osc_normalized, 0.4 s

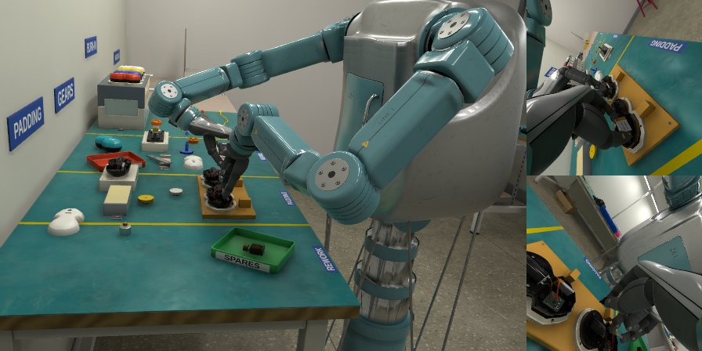R 386 -164 85, -27 29 -92, -95 6 30, 0, tips 15 43 124, 17 54 126, 6 45 63. L 397 -85 57, 28 -1 -96, -3 100 -2, 17, tips 15 -25 124, 15 -69 125, 7 -45 63. Base. Camera 528 940 431, -20 -93 -31, -98 18 9

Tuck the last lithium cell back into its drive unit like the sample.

[-0.017, 0.098, 0.008, -0.196, -0.229, -0.217, 1.00, 0.000, 0.000, 0.000, 0.000, 0.000, 0.000, 0.000, 0.000, 0.000, -0.019, 0.019, 0.000, -0.127, 0.457, 0.414, 0.97, 0.000, 0.000, 0.000, 0.000, 0.000, 0.000, 0.000, 0.000, 0.000, 0.000, 0.000, 0.000]
